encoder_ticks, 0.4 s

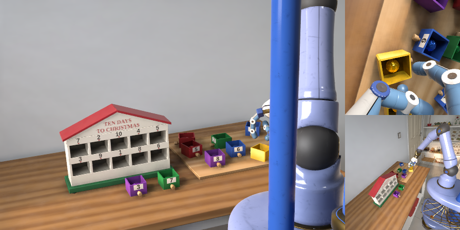R joints 33 23 7 117 36 34 -47, 502 -113 80, 33 26 -91, 94 -17 29, 36, tips 0 29 102, 21 12 147, -22 12 147. Torso joints 475. Base. Camera -856 625 683, 90 -29 -32, -32 -95 -5
2419,2307,2133,3380,2453,2439,1513,36,0,29,102,21,12,147,-22,12,147,475,0,0,2048

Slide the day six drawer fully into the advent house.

2050,2292,1962,3407,2187,2267,1913,36,0,29,102,22,13,147,-21,12,147,475,0,0,2048
